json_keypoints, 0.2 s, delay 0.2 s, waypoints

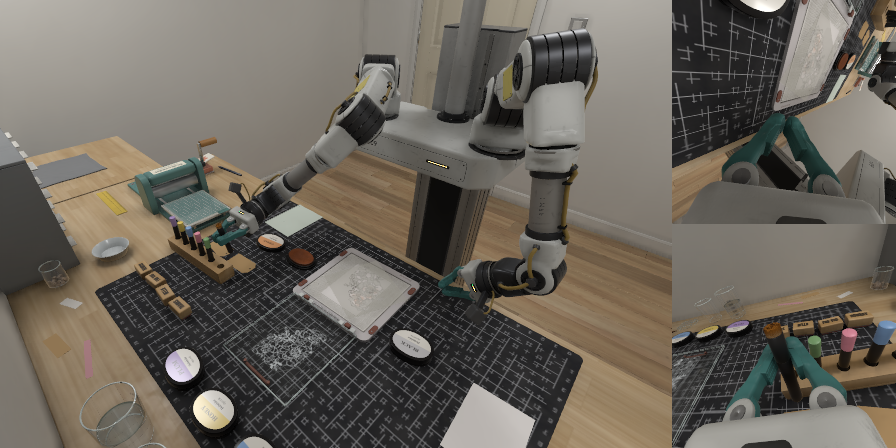R 585 -226 110, 98 8 -18, 9 -100 1, 2. L 337 244 93, 3 -74 -67, 2 -67 74, 0. Camera 887 446 618, -60 -57 -56, -69 72 0
{"right": {"points": [467.6, -235.5, 132.3, 584.2, -214.8, 109.9, 586.1, -236.8, 110.3]}, "left": {"points": [333.6, 333.1, 172.6, 337.0, 237.1, 100.0, 336.6, 250.4, 85.1]}}

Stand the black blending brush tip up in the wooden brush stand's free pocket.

{"right": {"points": [473.5, -232.8, 128.8, 590.1, -211.6, 106.8, 592.0, -233.4, 107.0]}, "left": {"points": [333.0, 333.1, 172.7, 336.5, 237.3, 99.8, 336.2, 250.7, 85.0]}}
